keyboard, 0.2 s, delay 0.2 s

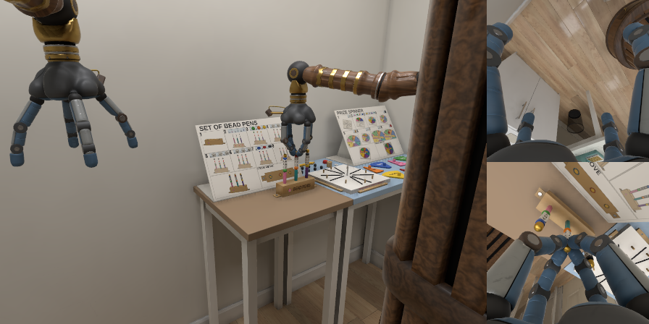R 196 261 1017, 0 100 0, 90 0 43, 9, tips 0 -15 178, 13 0 180, 0 14 179, -15 0 179. L -359 135 587, 0 100 0, 79 0 62, 195, tips 0 110 179, 110 0 179, 0 -110 179, -110 0 179. Base. Camera 1225, -1 28 96, 100 2 0

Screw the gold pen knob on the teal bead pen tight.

R> d1 f1 e22 x9
